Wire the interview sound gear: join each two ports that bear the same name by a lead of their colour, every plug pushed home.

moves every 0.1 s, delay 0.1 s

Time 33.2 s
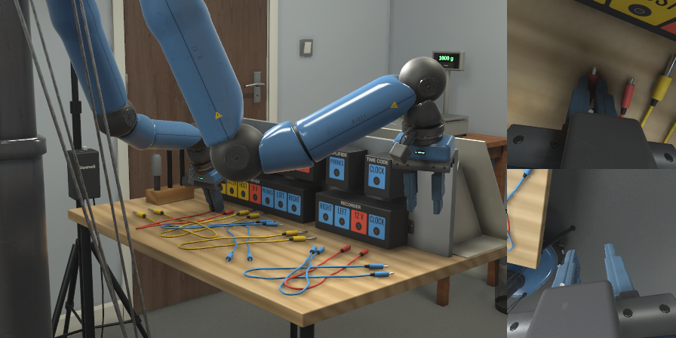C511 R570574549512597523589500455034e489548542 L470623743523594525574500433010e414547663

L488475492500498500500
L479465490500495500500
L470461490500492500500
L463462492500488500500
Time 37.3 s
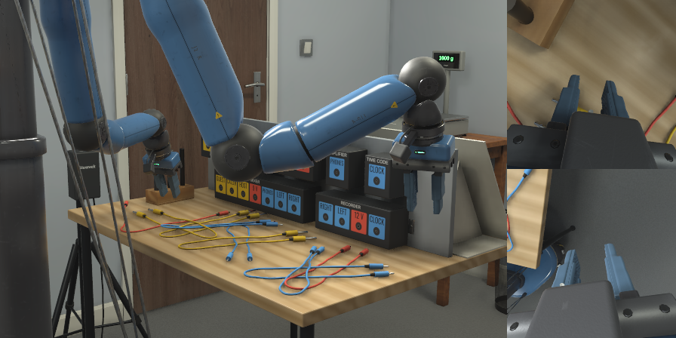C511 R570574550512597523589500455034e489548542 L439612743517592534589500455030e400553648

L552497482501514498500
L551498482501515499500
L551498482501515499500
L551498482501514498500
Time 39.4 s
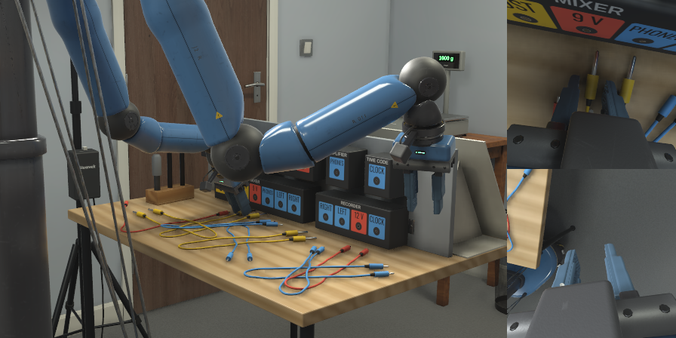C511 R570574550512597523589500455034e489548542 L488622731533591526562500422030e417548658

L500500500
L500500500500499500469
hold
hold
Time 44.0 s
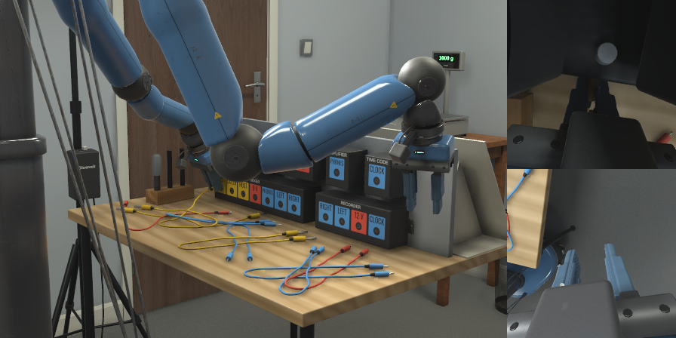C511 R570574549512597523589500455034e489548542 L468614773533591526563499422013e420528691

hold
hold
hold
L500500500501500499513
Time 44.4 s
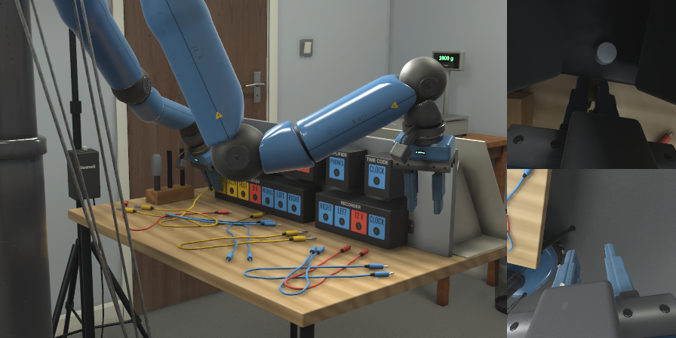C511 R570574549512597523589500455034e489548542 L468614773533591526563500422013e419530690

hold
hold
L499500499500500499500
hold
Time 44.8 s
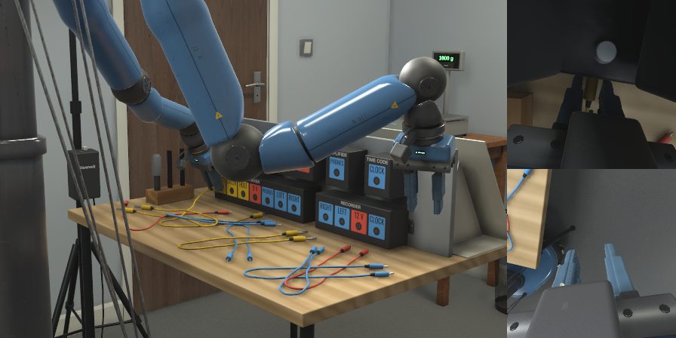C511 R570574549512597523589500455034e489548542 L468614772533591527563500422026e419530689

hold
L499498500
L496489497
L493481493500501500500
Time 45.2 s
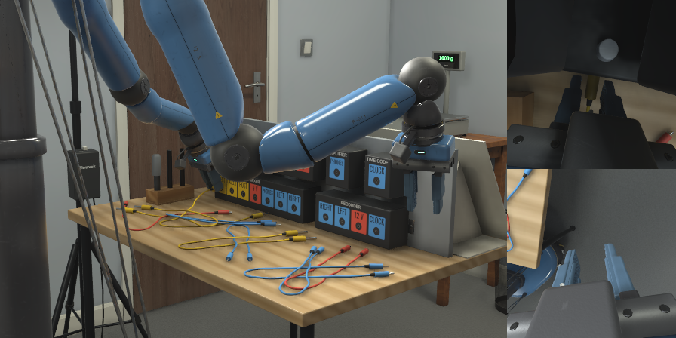C511 R570574550512597523589500455034e489548542 L467613772534590527563500422026e419531689

L493480485500504500500
L496485478500509500500
L500494472500513500500
L503501469500516500500
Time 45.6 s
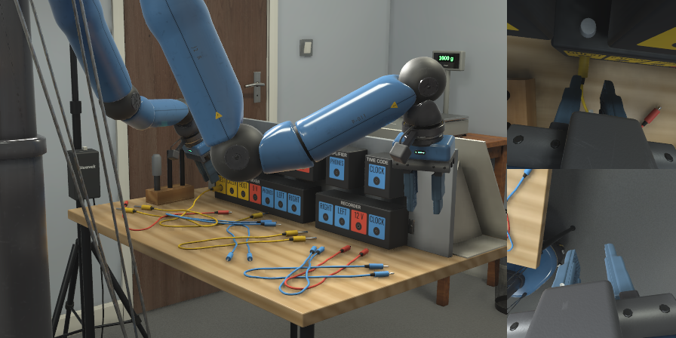C511 R570574549512597523589500455034e489548542 L465606765536590524555500417026e414539680

L504505467500517500500
L504505467500517500500
L503504468499517500500
L503504468499517500500
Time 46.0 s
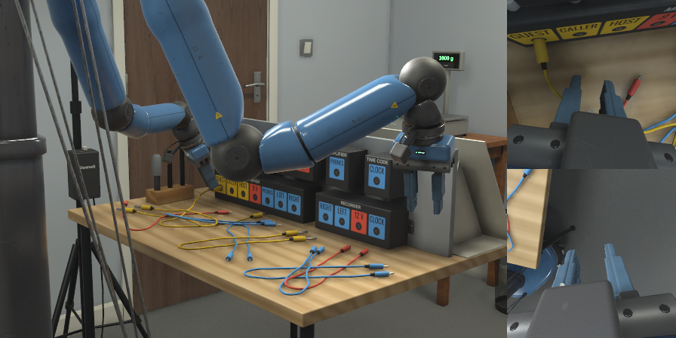C511 R570574550512597523589500455034e489548542 L466608751540590514532500405026e411544671

L503504468500516500500
L503504469500515500500
L503504475500513500500
L502503483500509500500
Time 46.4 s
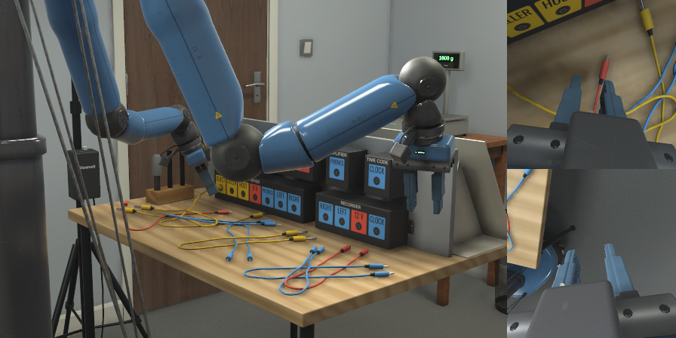C511 R570574549512597523589500455034e489548542 L468610737542591504509500400026e409547664

L501501492499505500500
hold
L500500500500500500500
hold
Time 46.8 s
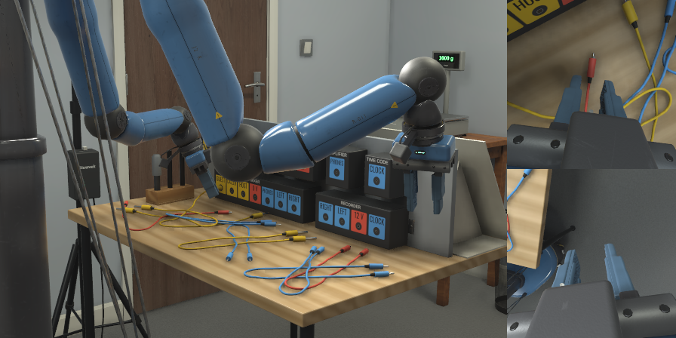C511 R570574549512597523589500455034e489548542 L468610734542591500502499400026e409548662

L500501500
L505508500500499500500
L510516500
L513521501501499500500
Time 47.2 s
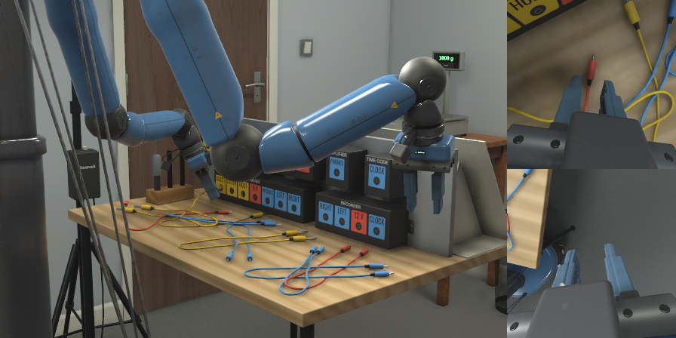C511 R570574549512597523589500455034e489548542 L470613734542591501503500400026e409548662

L512523501501498500500
L507519500
L503513500
L500507500
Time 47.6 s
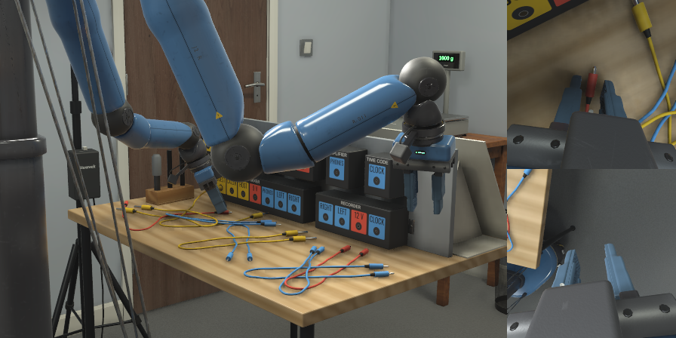C511 R570574550512597523589500455034e489548542 L474622734542591502505500400026e412546665

hold
hold
L500500499500500500474
hold
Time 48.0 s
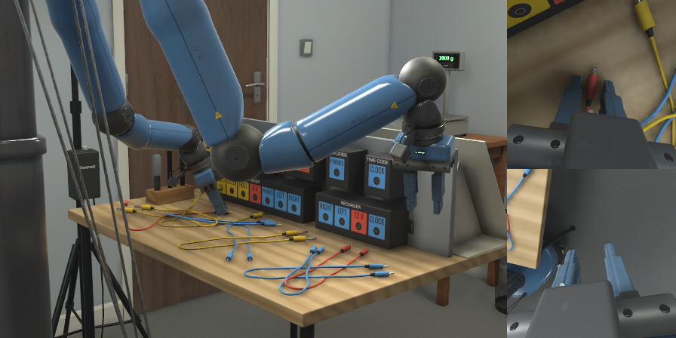C511 R570574549512597523589500455034e489548542 L474623734543590503505500400026e413546665

hold
hold
hold
L500500501
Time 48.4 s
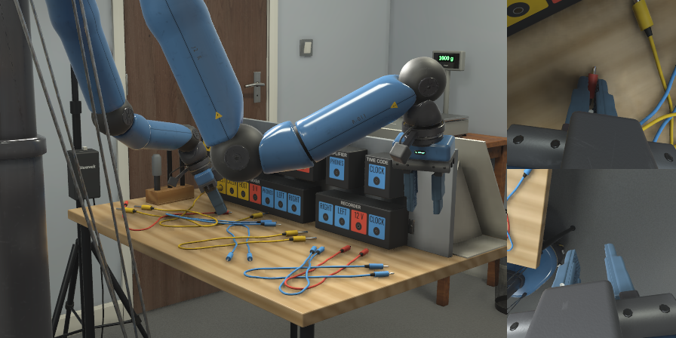C511 R570574549512597523589500455034e489548542 L474623734543590502505500400010e412546665

hold
hold
L500488500
L500475500500499500500
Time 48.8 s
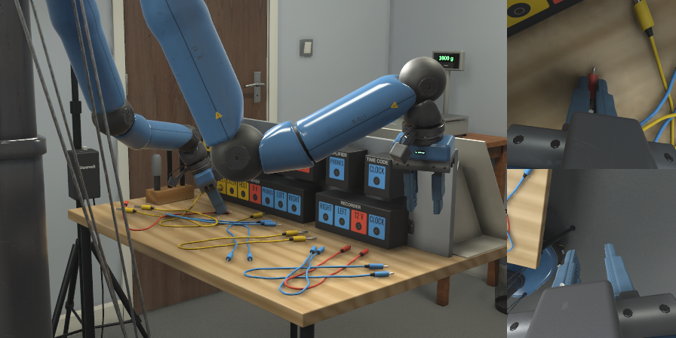C511 R570574549512597523589500455034e489548542 L474622734542591502505500400010e412546665

L503471500500495500500
L507474499500490500500
L509485499500486500500
L510496499500483500500
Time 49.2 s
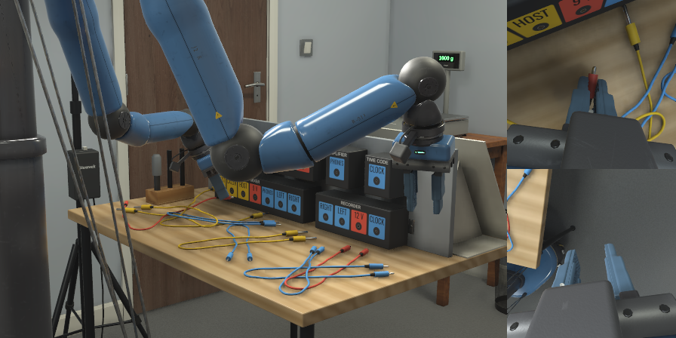C511 R570574549512597523589500455034e489548542 L476611734542591507516501401010e411548661

L510501499500482500500
L510502499500483500500
L510501499500483499500
L510501499500483499500
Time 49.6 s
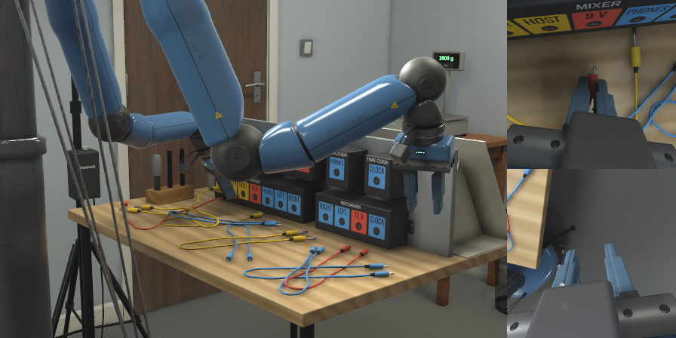C511 R570574550512597523589500455034e489548542 L480611733538591518541500409010e412549658

L512502501500483500500
L514503504500485500500
L516504508500490500500
L515505510
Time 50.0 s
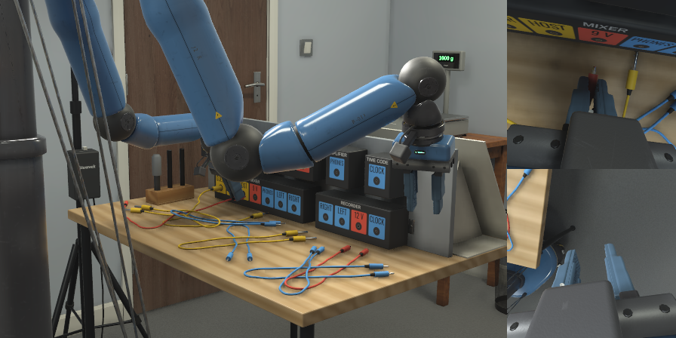C511 R570574549512597523589500455034e489548542 L486613734534590526561500421010e415548657

L509503507500499500500
L503501502
hold
hold
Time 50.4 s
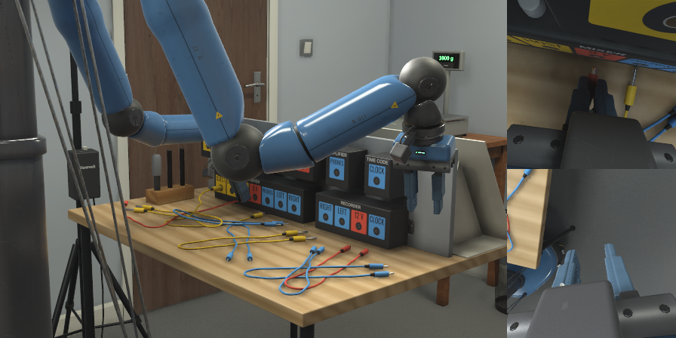C511 R570574550512597523589500455034e489548542 L489614737533591527563500422010e419546661

hold
hold
L504500504500500499500
L508500507
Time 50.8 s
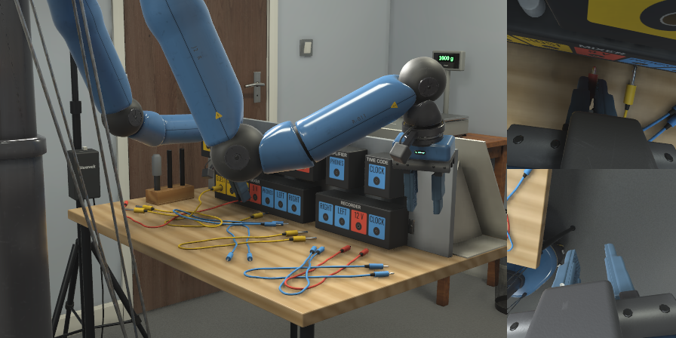C511 R570574549512597523589500455034e489548542 L489614737533590527563500422010e419546661

L508499507501500499500
L507499505
L506499505
L507499506
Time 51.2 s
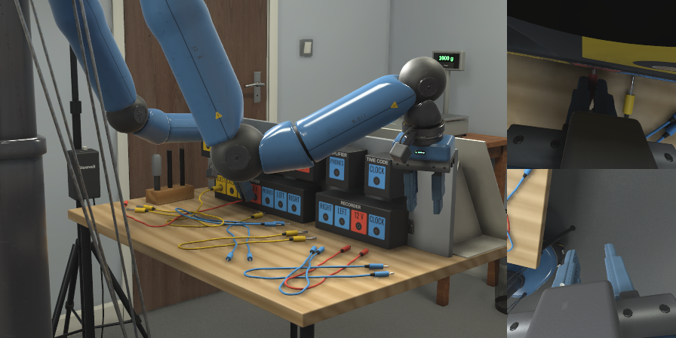C511 R570574549512597523589500455034e489548542 L492614739534590527563500422010e421544664

L508499507501500498500
L509498508
L510497510
L512496511
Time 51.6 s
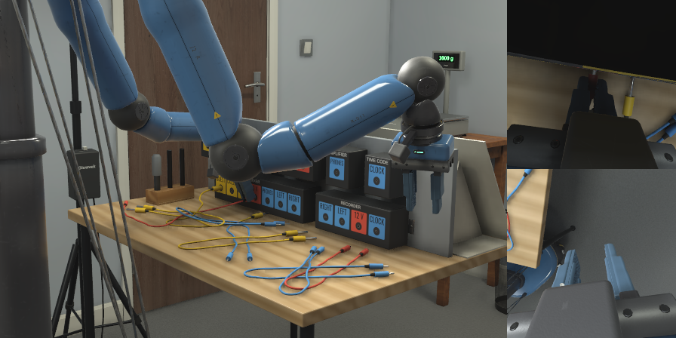C511 R569574549512597523589500455034e489548542 L493614740533591526563499422010e423543665

L512496511503499497500
L511496510504499496500
L504498504503500497500
L499498500501500499500
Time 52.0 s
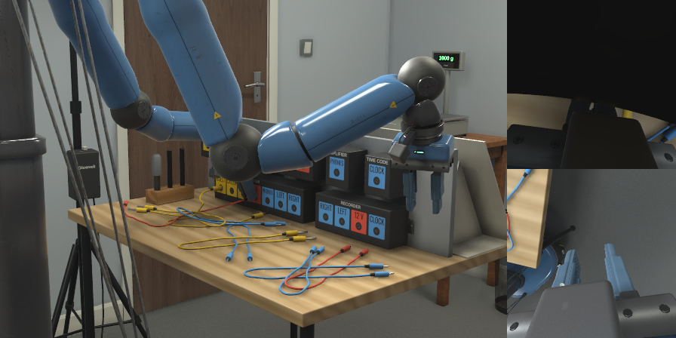C511 R570574549512597523589500455034e489548542 L494614740534590527563500422010e424543666

L499498499
L499499499
hold
hold
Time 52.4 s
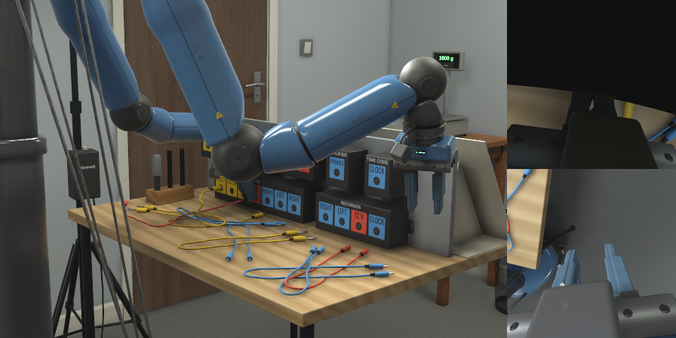C511 R570574550512597523589500455034e489548542 L494614740534590528563500422010e423544665

L499499499500500500514
L499499499
hold
hold
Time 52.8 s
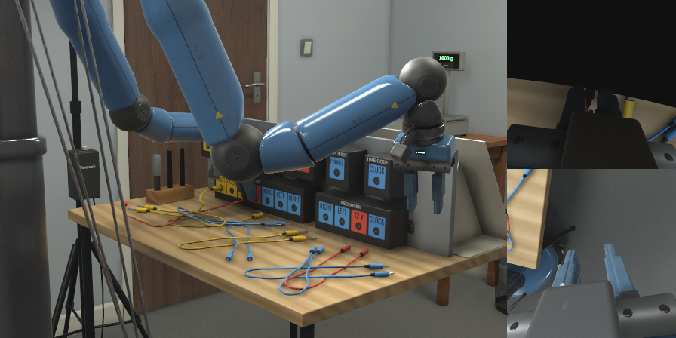C511 R570574550512597523589500455034e489548542 L494614740534590528563500422024e423544665

L499497499
L495488496
L491479494500499500506
L485480495500494500500
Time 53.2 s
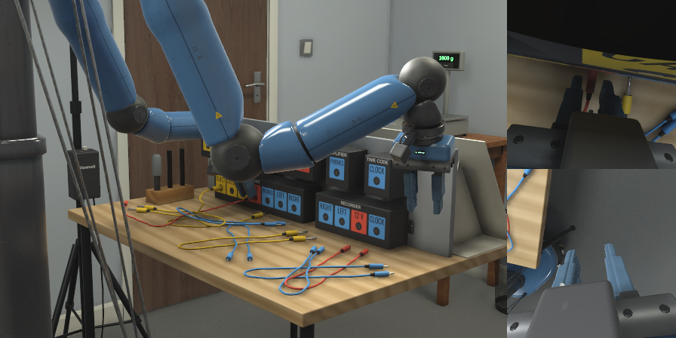C511 R570574550512597523589500455034e489548542 L492610739534590528563500423030e421545663

L481486497500489500500
L480494500500485500500
L480499503500482500500
L480502503500482500500
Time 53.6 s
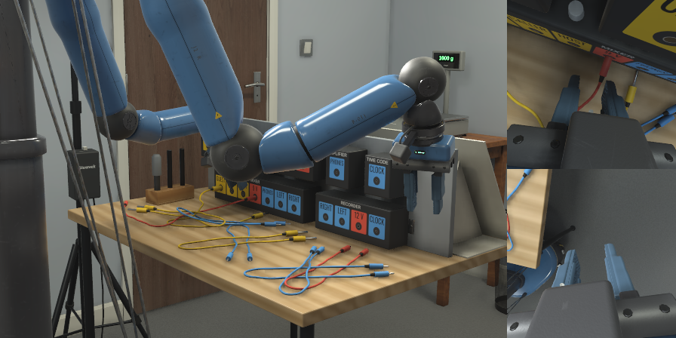C511 R570574549512597523589500455034e489548542 L484605738529590533576500435030e416548658

L480502503500482500500
L479502502500482501500
L479501502500482501500
L479501502500482500500
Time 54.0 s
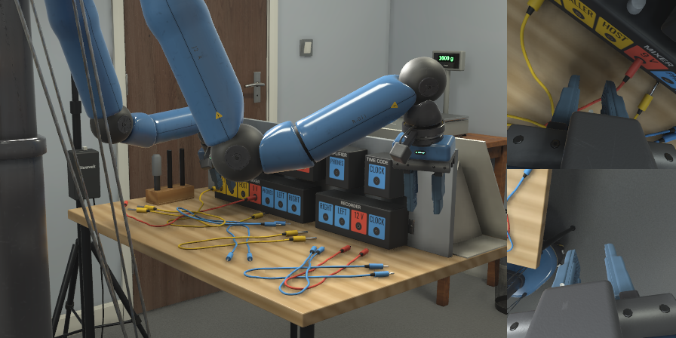C511 R570574549512597523589500455034e489548542 L475606740518590540591500459030e413549655

L479501503500482500500
L480502503500481500500
L480502502500481500500
L479502501499482500500
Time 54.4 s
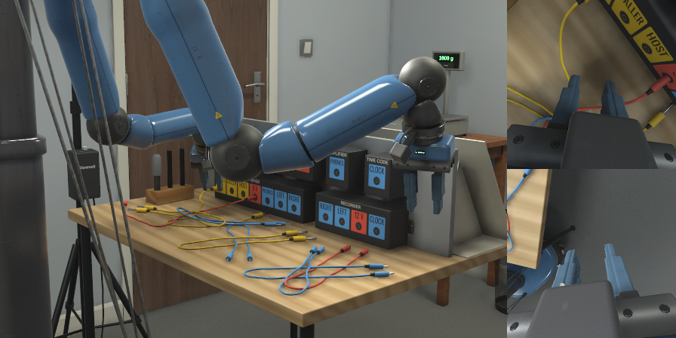C511 R570574549512597523589500455034e489548542 L466607741506590543599500486030e412550653

L479501501500482500500
L479501501500482501500
L480502501500482500500
L480502501500482500500
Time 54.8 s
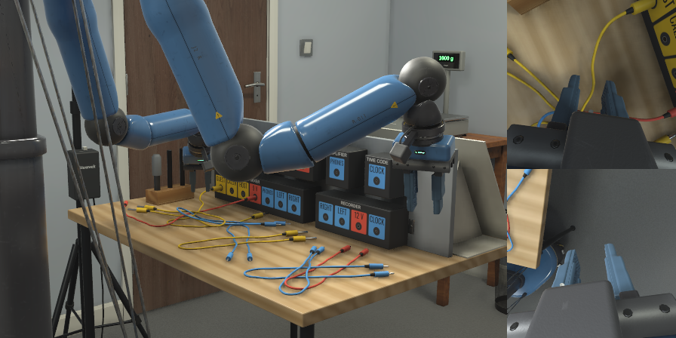C511 R570574549512597523589500455034e489548542 L457608741494590543599500514030e411550653

L479502501499482500500
L479501501499482500500
L479501501500482500500
L480501501500482500500
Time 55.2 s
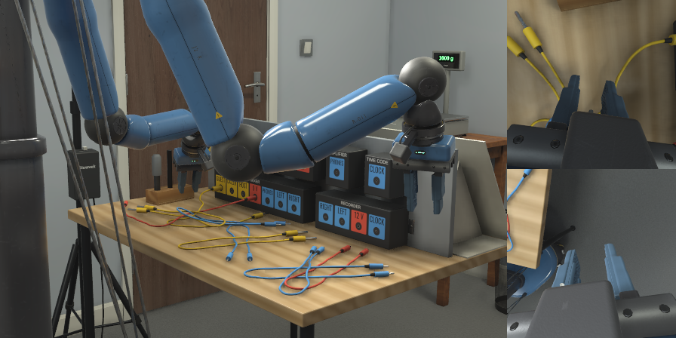C511 R570574549512597523589500455034e489548542 L448608742483591539591500540030e411550654

L480501501500482500500
L480501500500482500500
L480502500500482500500
L480502500500482501500
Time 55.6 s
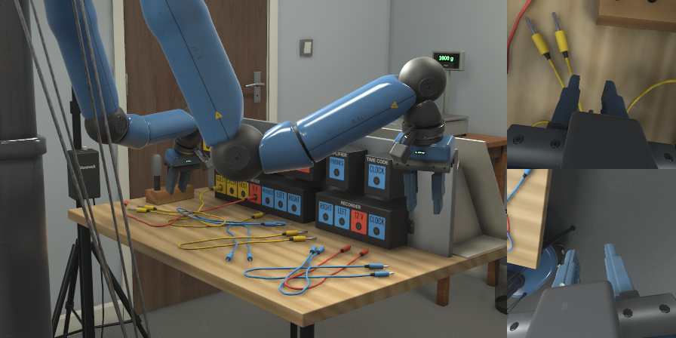C511 R570574549512597523589500455034e489548542 L439609742473591533577499564030e410550656

L480501500500482501500
L480501500499482500500
L481501500499483499500
L485501500500486500500
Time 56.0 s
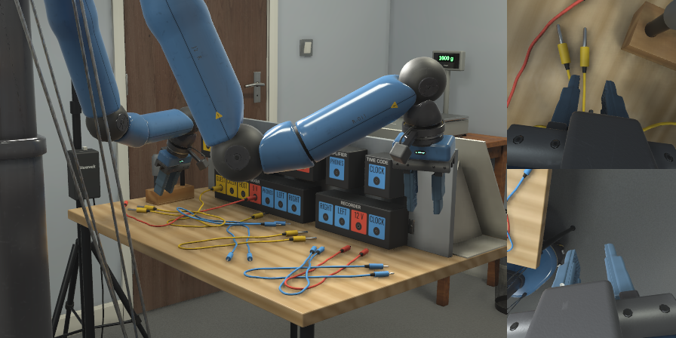C511 R570574549512597523589500455034e489548542 L430610742465591524556500583030e410549659

L489501499500490500500
L495500500500495500500
hold
hold
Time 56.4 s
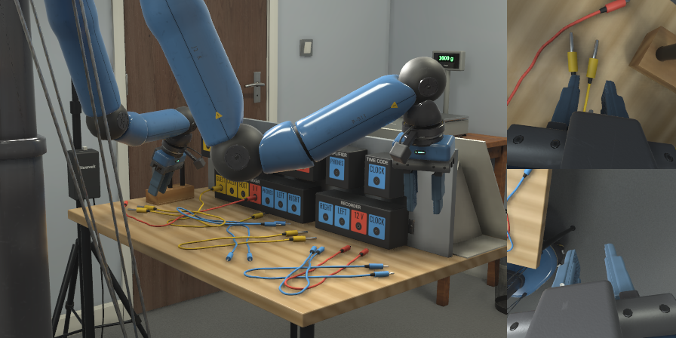C511 R570574549512597523589500455034e489548542 L426610742463591519546500589030e410548661

hold
L495508502500500500493
L490517505500501500500
L489522507
L490523508
